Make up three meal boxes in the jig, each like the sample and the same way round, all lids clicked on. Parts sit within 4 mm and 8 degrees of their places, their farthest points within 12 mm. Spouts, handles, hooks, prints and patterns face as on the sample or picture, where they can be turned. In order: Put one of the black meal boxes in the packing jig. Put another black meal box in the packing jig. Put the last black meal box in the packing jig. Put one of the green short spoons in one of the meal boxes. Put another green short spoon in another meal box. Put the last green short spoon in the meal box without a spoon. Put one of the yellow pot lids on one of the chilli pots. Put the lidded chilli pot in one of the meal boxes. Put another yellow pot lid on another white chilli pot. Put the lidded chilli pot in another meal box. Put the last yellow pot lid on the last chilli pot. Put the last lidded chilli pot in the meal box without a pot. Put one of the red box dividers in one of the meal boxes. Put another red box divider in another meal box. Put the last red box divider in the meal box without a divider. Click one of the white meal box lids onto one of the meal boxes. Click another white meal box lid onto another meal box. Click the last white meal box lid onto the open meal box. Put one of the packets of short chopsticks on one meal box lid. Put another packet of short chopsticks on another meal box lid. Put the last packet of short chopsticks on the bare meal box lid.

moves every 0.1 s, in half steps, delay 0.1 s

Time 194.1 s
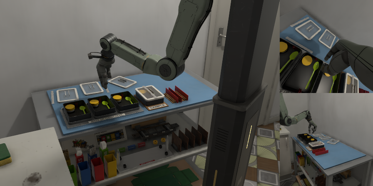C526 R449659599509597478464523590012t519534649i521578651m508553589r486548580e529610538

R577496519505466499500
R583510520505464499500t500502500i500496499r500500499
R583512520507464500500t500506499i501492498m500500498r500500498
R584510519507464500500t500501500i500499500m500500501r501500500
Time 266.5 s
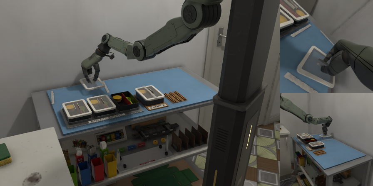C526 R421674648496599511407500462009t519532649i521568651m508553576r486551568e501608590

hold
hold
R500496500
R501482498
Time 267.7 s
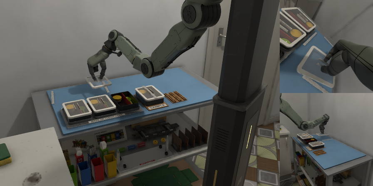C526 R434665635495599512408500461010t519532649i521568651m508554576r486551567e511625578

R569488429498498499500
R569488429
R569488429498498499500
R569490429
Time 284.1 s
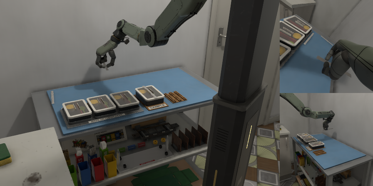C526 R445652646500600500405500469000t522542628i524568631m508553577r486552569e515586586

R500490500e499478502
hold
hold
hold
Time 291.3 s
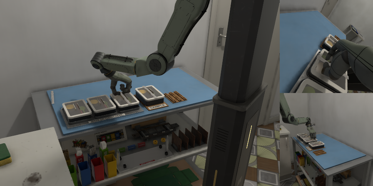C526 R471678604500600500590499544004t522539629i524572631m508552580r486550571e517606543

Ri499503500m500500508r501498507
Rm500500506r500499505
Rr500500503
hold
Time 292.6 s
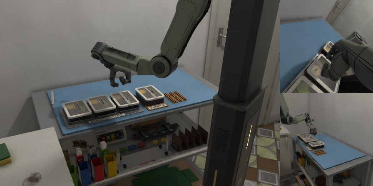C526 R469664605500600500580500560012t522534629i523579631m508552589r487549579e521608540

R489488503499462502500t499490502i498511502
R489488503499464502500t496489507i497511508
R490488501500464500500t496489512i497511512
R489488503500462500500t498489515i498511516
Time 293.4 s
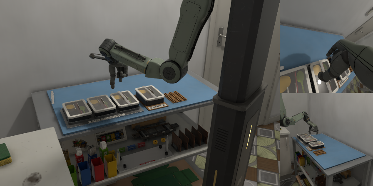C526 R464659606500600498534502594051t520508648i520603649m508552589r487549579e531611534

R489490503500462500500
R489488503500464500500t499498500
R489488503499464502500
R489490503499462502500
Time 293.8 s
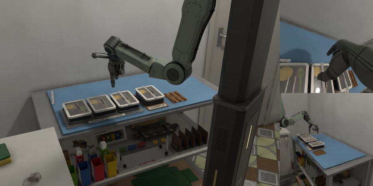C526 R461656606500600497506503600057t520504649i519608650m508552589r487549579e535612532

R489488503499462502500
R487488502500464500500
R487490502500464500500
R489488503497462501500
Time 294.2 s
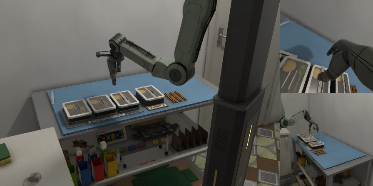C526 R459654607501600497477503597057t520504649i519608650m508552589r487549579e538613531

R489488503497462501500
R489488503500464500500
R490488501500464500500
R489488503498462499500
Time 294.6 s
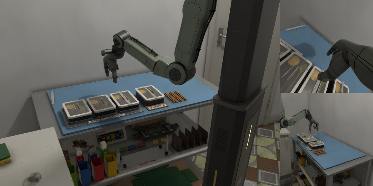C526 R456651607502600496447504585057t520504649i519608650m508552589r487549579e539613533

R487488502498462499500
R487488502500464500500
R489488503500464500500
R489490503498462499500
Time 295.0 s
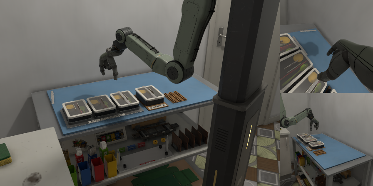C526 R453649608504600497428505569057t520504649i519608650m508552589r487549579e537612535

R489490503498462499500
R487488502498464499500
R487488502498464499500
R487488502498462499500
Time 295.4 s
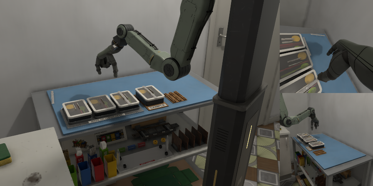C526 R451646608506600498409506542057t520504649i519608650m508552589r487549579e533611541

R489490503498462499500
R489488503500464500500
R489488503500464500500
R487488502498462499500
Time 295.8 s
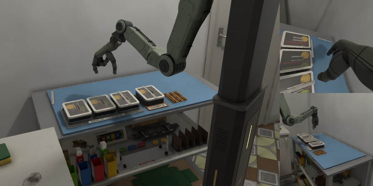C526 R448644609507600499402507518057t520504649i519608650m508552589r487549579e530609546

R487488502498462499500
R489488503498464499500
R489488503501464498500
R488488500501464498500
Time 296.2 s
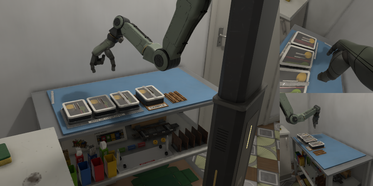C526 R446641609508600501401508489057t520504649i519608650m508552589r487549579e525606553

R488488500498464499500
R490490501498466499500
R492492502500472500500
R495494501500484500500
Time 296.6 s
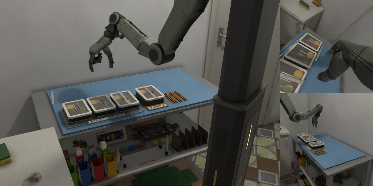C526 R443639610508600504408509461057t520504649i519608650m508552589r487549579e518601561

hold
hold
hold
hold
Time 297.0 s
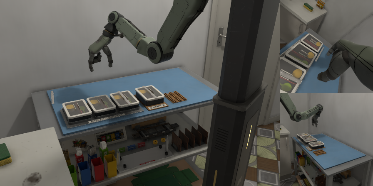C526 R443638610508600504409509459057t520504649i519608650m508552589r487549579e518600562

R500508500e501508498
R500520500e501520498
R501532498e500532500
R500540500e500540500
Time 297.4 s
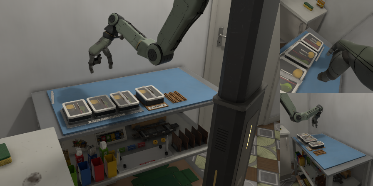C526 R443642610508600504409509459057t520504649i519608650m508552589r487549579e518604562

R500550500e501544498
R500550500e501542498
R500544500e501540498
R500540500e500540500
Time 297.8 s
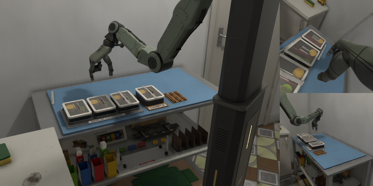C526 R443652610508600503409509459057t520504649i519608650m508552589r487549579e518611561

R500540500e500540500
R500540500e500540500
R500538500e500540500
R500538500e500540500
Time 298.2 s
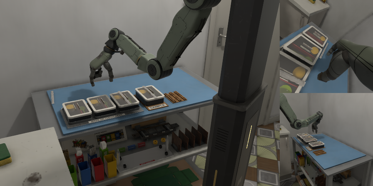C526 R443662610508600504409509459057t520504649i519608650m508552589r487549579e518622561

R500536500e500540500
R500540500e500540500
R500540500e500540500
R500538500e500540500
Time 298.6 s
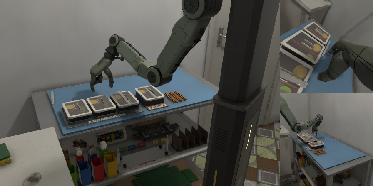C526 R443670610508600504409509459057t520504649i519608650m508552589r487549579e518629561

R500532500e499540502
R500522500e498534503
hold
hold
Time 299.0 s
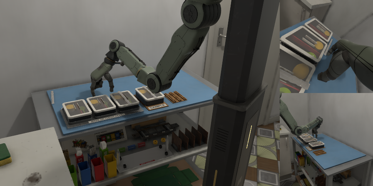C526 R443676610508600504409509459057t520504649i519608650m508552589r487549579e518638562

hold
hold
hold
R500514500
R501526498
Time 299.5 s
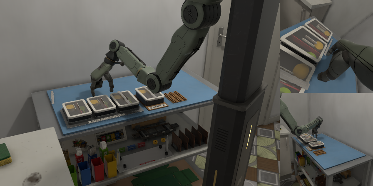C526 R443676610508600504409509459057t520504649i519608650m508552589r487549579e518638562

R501532498
R500530500
R500526500
R498522499500502500500
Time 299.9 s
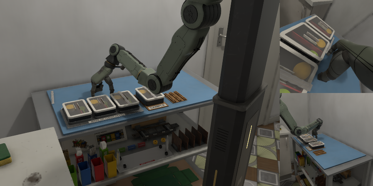C526 R443683610508600503409509459057t520504649i519608650m508552589r487549579e519639560

R488514493
R477504489
R470500487
R469500486
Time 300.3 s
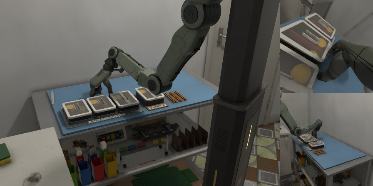C526 R441685608508600503409509460057t520504649i519608650m508552589r487549579e518639560

R469500486
R469500486
R469500486
R469500486
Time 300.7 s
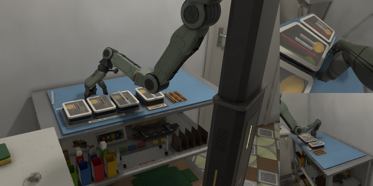C526 R434685605508600503409509460057t520504649i519608650m508552589r487549579e514637560

R470500485
R470500485
R472500488
R474498489
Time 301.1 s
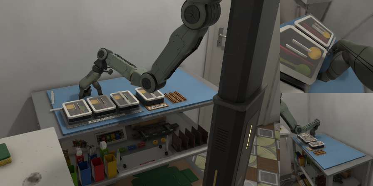C526 R427685602508600503409509460057t520504649i519608650m508552589r487549579e511636560

R487488495
R500480500
R504486500
hold
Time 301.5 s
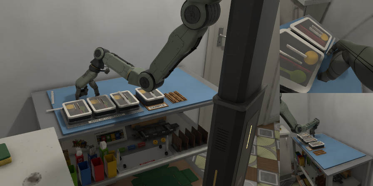C526 R424683601508600504409509460057t520504649i519608650m508552589r487549579e509635560

hold
R499500502
hold
hold
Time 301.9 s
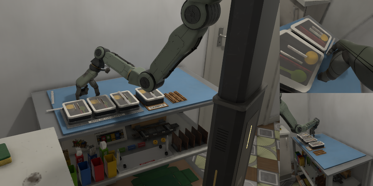C526 R424682601508600503409509460057t520504649i519608650m508552589r487549579e509635560

hold
R502498501
hold
R500500500
hold
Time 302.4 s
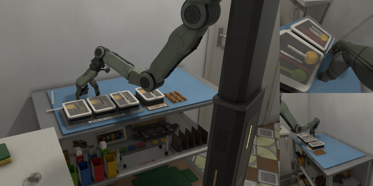C526 R424682601508600503409509460057t520504649i519608650m508552589r487549579e509635560

hold
R500478500
R498456499500502500500
R490444497500510500500
R481444493498520499500t500502500i500496500
